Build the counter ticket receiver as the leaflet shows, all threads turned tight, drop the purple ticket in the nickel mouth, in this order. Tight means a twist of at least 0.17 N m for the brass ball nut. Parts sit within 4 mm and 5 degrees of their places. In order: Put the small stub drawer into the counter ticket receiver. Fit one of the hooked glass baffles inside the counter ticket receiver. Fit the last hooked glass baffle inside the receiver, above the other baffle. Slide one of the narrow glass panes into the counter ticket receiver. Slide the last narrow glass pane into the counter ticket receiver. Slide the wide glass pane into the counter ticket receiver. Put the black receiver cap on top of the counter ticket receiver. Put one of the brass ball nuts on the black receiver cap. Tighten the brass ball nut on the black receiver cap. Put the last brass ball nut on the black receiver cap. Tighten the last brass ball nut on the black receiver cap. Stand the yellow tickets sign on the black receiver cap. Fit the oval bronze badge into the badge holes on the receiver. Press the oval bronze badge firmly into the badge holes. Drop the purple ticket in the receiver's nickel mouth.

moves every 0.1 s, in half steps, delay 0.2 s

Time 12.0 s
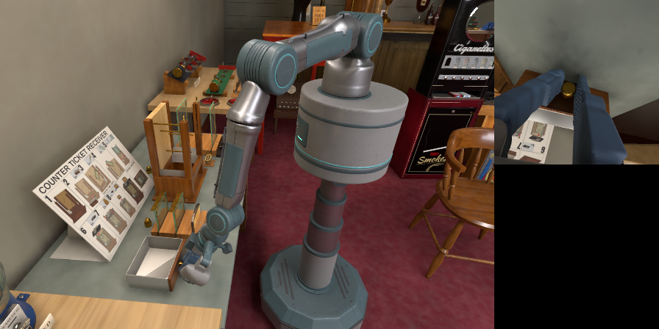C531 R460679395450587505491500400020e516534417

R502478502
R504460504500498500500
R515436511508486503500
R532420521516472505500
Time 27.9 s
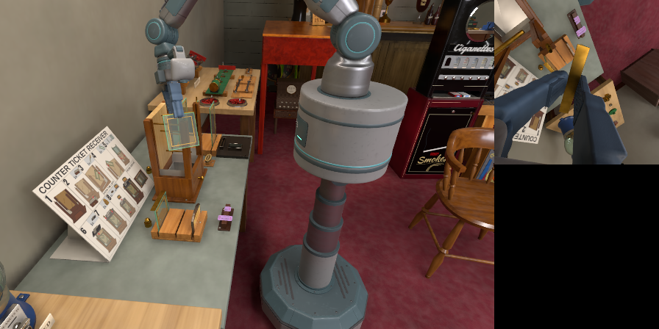C531 R452583473520587454549451428015e509460499

R491430595483538483500
R485462603493536489500
R476496610504534495500
R475524603511534498500
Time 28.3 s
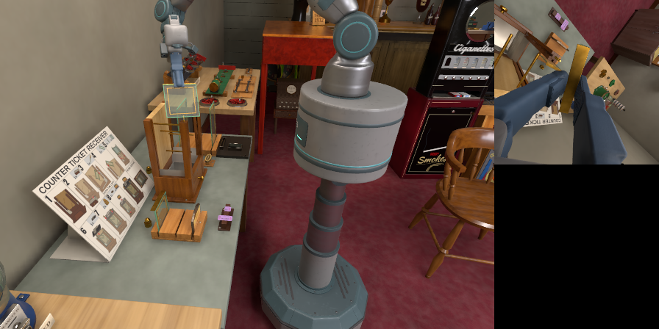C531 R449566493515577438520436426015e513459514

R478538590516532500500
R482544569516528501500
R486546550512522502500
R493558528508514502500
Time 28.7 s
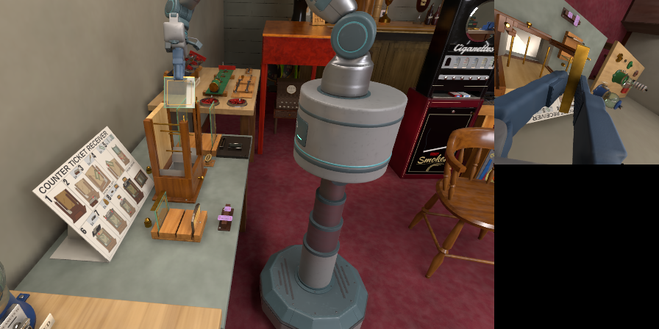C531 R444572515501581442500442419015e514463523

R498566508
R502558498502502500500
R502540498
R504518498
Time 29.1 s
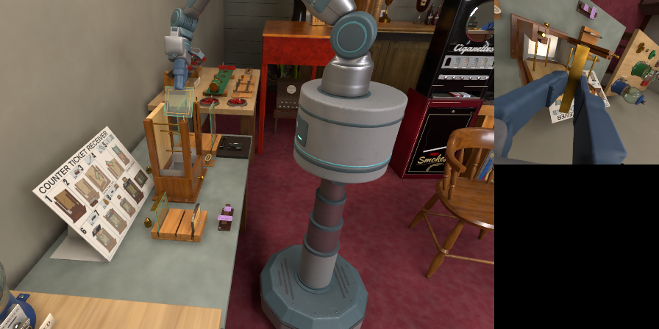C531 R442585520496584445493445417015e510469526

hold
hold
hold
hold
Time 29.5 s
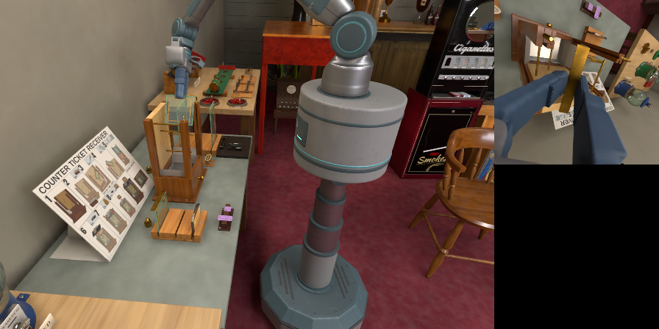C531 R442590520495584446493446416015e509470526

hold
R504496496
R503496494
hold
hold
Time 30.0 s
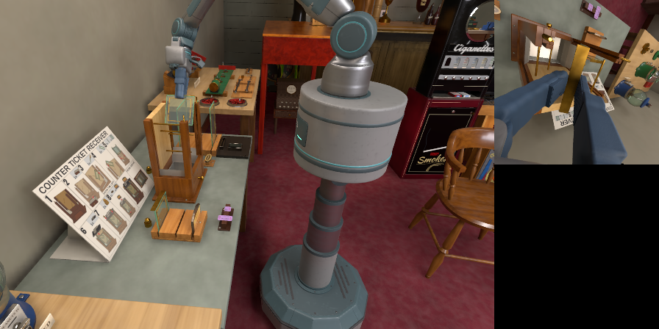C531 R442590520496584446493446416015e509470526

hold
R496516502498500500500
R493536507498500498500
R491550509496500498500
R493552507496500498500
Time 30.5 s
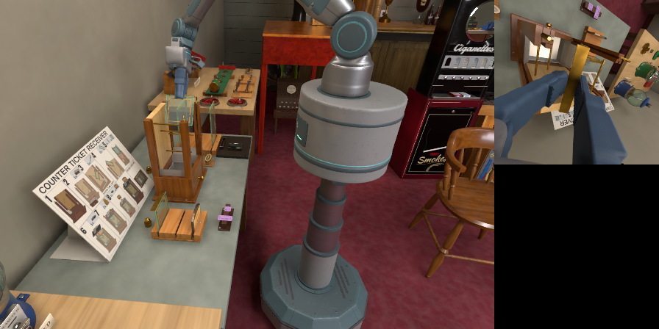C531 R441592520496584445493445417015e507474527

R498556502490500501500
R500556500484502503500
R502556502478502504500
R502556502474500502500
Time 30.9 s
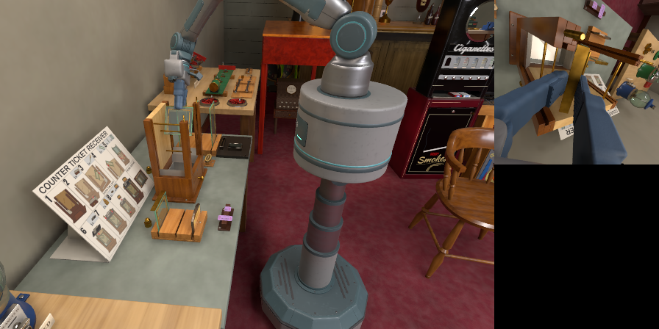C531 R440606521496579439492439421015e502487532

R502554500478500502500
R502550500488500503500
R502546498496500502500
R502546498
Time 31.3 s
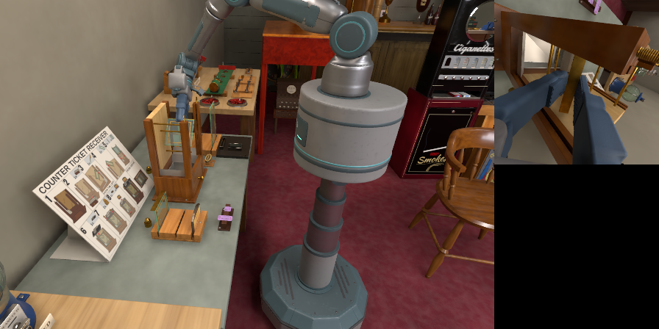C531 R439619522496569428493427431015e499503538

R502540500
R502532502
R502522502
R504514502
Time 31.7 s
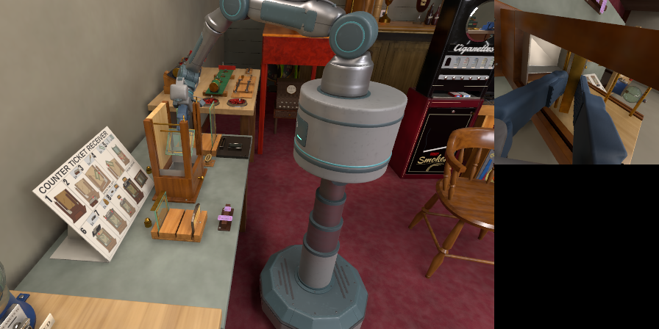C531 R439628522495568427494427432015e498512539

R504504502
hold
hold
R502500498500500500511
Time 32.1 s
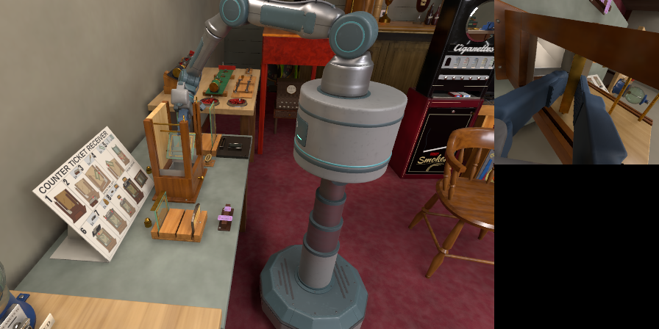C531 R439630523495568427493427432015e498514540

hold
hold
hold
R502496502
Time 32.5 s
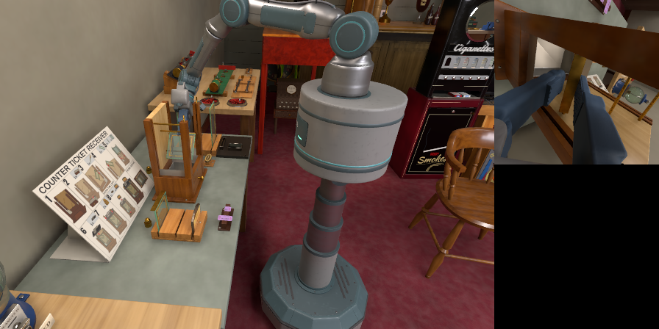C531 R439630523495568427493427432026e498514540

R503484512
R504468528
R506452544
R506444550502500500500
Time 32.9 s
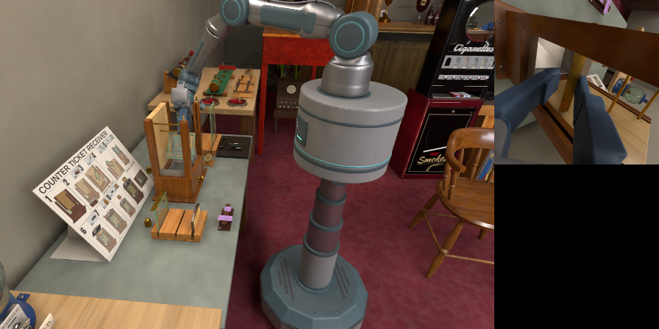C531 R440626527495568427493427432026e499513541

R506444548506496503500
R505442540511492509500
R507436534515486513500
R505428526521480515500
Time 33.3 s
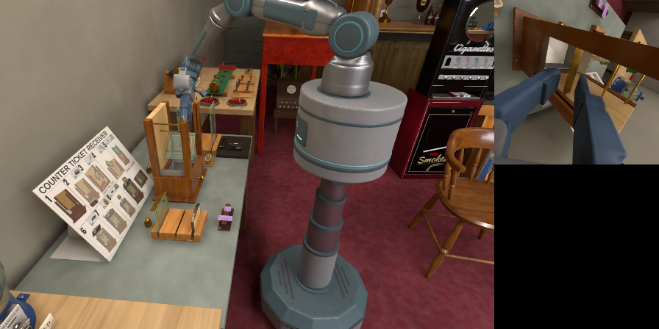C531 R440614537495572431499431428026e503504544

R502414514525474519500
R502404496526470522500
R501410462528464524500
R499426423529458524500
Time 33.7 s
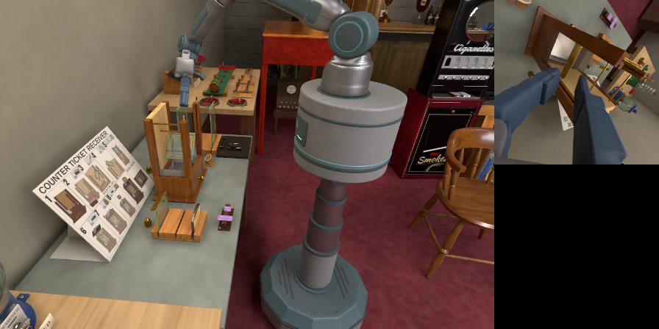C531 R441596539495583444524447419026e507485539

R493450394526458522500
R492472384523460518500
R493486381521460518500
R493492380518462517500
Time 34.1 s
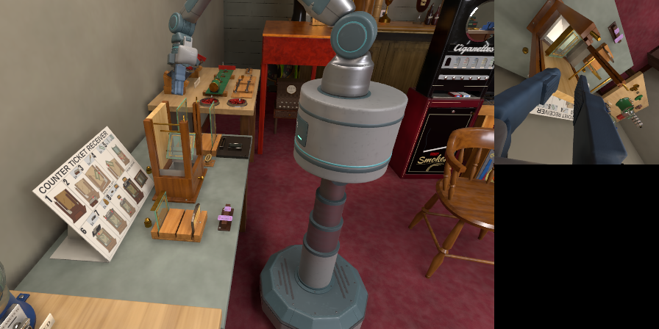C531 R439588520496591458553466422026e510466521

R494498380517462514500
R494502380517462514500
R494510378516462512500
R496522381515464511500
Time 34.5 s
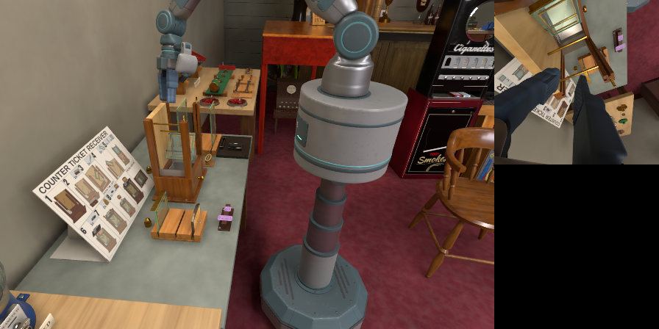C531 R437587494496595470576484438026e509461503

R496544391514466509500
R498562400516470506500
R498576412515474503500
R500586420513476500500
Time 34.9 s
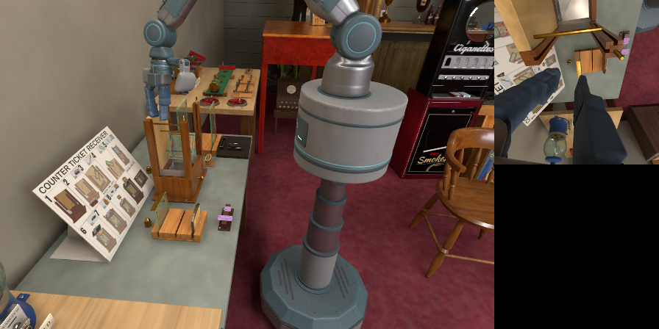C531 R436597470496598480591495458026e505465487

R502596430511478500500
R503600435511478500500
R503600441512480498500
R502600446510482499500
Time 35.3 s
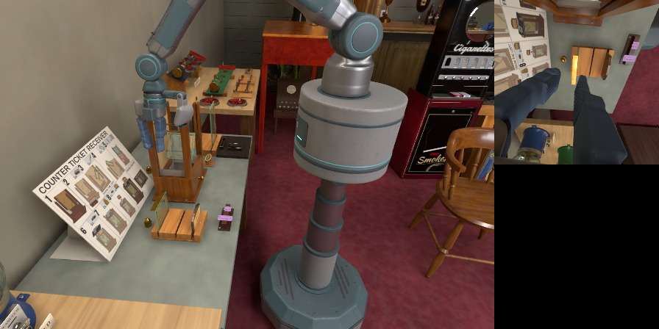C531 R436620453500600491597498477026e497480473

R503594456508484500500
R504580467508484499500
R503558479506488499500
R503538490504492501500
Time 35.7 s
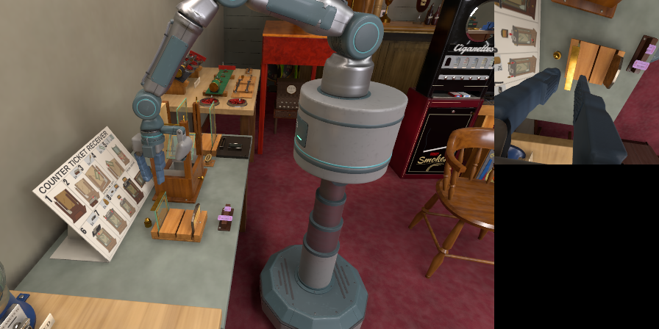C531 R436638444502600498599498488026e492499463

R502518498502496502500
hold
hold
R502496502
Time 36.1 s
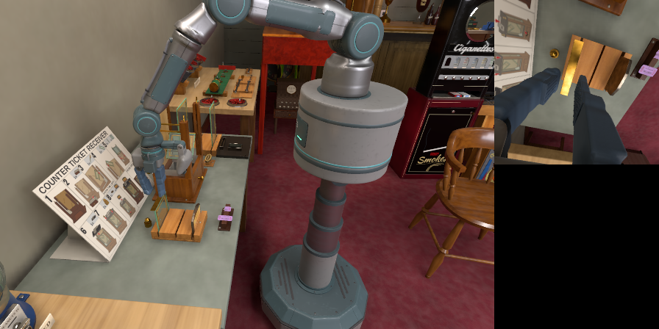C531 R436644442502600500600498491026e491504461

hold
hold
R502496504
R503496506
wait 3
